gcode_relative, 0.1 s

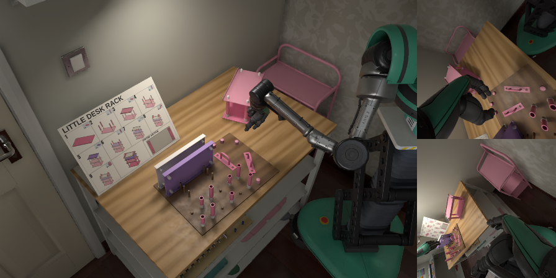R 306 -51 255, -49 86 -13, 64 26 -72, 96, tips 15 -12 123, 21 106 124, 4 106 125, -13 107 122, -28 104 102. L 76 576 208, -6 44 -89, -72 60 35, 29, tips 14 -25 125, 24 -69 126, 7 -69 126, -10 -40 66, -21 -39 59. Base. Camera -848 728 1152, 68 0 -74, 0 -100 -1

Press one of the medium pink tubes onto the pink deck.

T2 G91 G1 X-13.1 Y6.0 Z-2.2 A-2.9 B-1.1 C2.5 S28.9
